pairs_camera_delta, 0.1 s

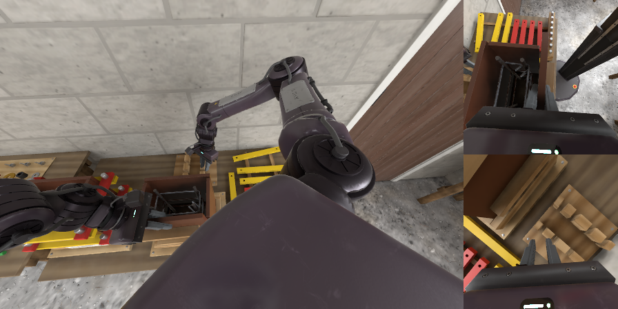R -132 60 753, -16 74 65, -77 -51 38, 21. L -180 188 430, 54 45 71, 8 81 -58, 12. Base. Camera 755, 0 -60 -80

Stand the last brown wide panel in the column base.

R: position x=+0 y=+0 z=+0 | L: position x=-2 y=+1 z=+5 rotation rx=+1.0 ry=+0.0 rz=+0.0 grip=-12 | base forward=+0 left=+0 turn_left=+0.0
